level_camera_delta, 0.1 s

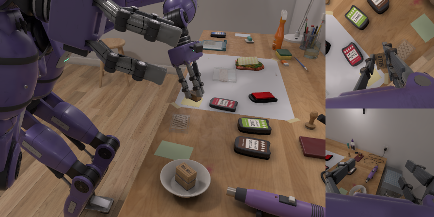R 13 118 386, 95 32 -3, -3 1 -100, 128. L 120 431 834, 31 90 -32, -71 0 -70, 29. Camera 533, 0 52 85, 100 0 0

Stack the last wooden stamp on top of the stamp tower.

R500499499500500500500 L493482453501501500471
